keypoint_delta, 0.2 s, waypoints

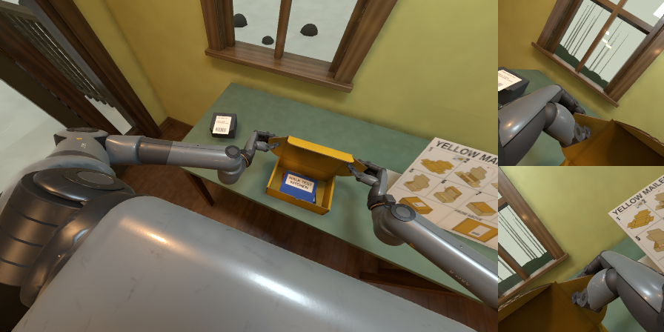R 367 500 292, -50 30 81, 84 -7 54, 8, tips 17 32 124, 24 55 126, 6 58 125, -14 58 121. L 97 499 397, 93 29 24, 23 6 -97, 7, tips 17 -31 124, 24 -53 125, 6 -55 125, -14 -58 121. Base. Head 21 60. Camera 685, 0 87 50, 100 0 0

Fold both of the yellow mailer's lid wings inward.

R490500495524499515514500504t500502500i499497499m500495500r500495500 L503500490495498527494499513t500495500i500502499m500504500r500499500 B500500500
